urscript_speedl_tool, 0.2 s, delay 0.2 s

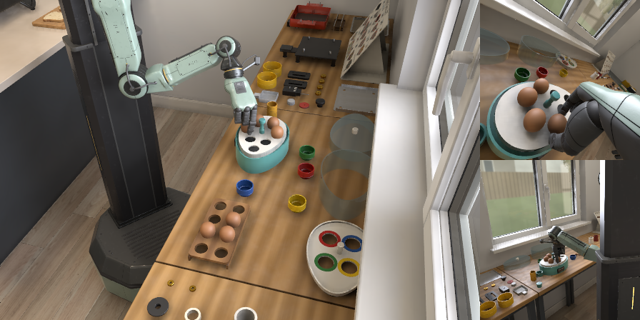R 9 861 1249, 0 100 1, 32 1 -95, 24, tips 19 27 148, 20 86 150, 8 54 76, -13 51 68. Base. Camera 957, -1 63 78, 100 1 0

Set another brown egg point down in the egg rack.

speedl(in_tool([0.000, 0.000, 0.000, 0.00, 0.00, 0.00]), a=5)
rq_move(190)
set_thumb([0.000, 0.000, 0.000])
set_index([0.000, 0.000, 0.000])
set_middle([0.000, -0.003, 0.018])
set_ring([0.000, -0.002, 0.018])
set_base([0.000, 0.000, 0.00])
